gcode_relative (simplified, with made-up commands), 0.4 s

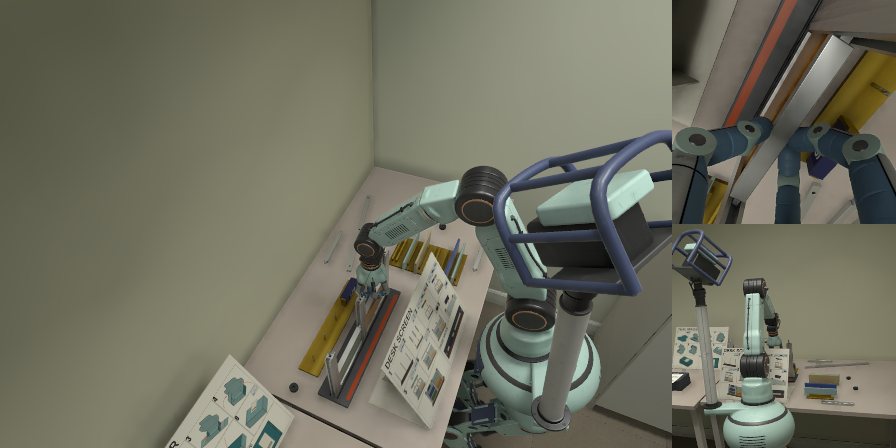R 398 -37 136, 0 0 -100, 98 -19 0, 10, tips 0 -18 146, 6 8 143, -6 8 143. Base. Camera 213 721 1266, 24 -65 -72, -96 -27 -8

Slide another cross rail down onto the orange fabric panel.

G91 G1 X-0.1 Y0.4 Z-24.4 A0.0 B0.0 C0.0 S0.0
